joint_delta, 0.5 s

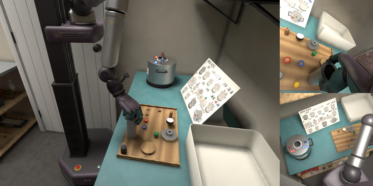R joints 52 75 -17 99 -42 -41 27, 313 -402 898, 0 0 -100, 83 -56 0, 42, tips 15 19 124, 24 76 125, 6 75 125, -10 40 58, -21 40 53. Torso joints 935. Base. Camera 285 -992 1394, 9 85 -51, 100 -8 4

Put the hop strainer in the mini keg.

R481426499565450498497485t501516497i499492499m500491498r500501499l500501499 B500500500
